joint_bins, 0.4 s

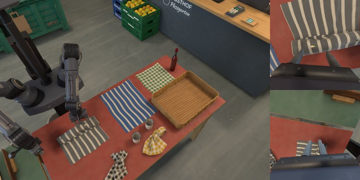R joints 3 33 6 90 -27 61 91, 508 -236 171, 0 0 -100, -97 -25 0, 22. L joints -23 47 -2 104 -27 41 26, 436 53 78, 0 0 -100, -31 -95 0, 78. Torso joints 537. Base. Camera 1118 1 1216, -47 36 -80, 62 78 -1

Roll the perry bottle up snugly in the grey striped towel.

128 128 128 128 128 128 128 51 119 129 115 132 140 120 168 181 128 128 128 128
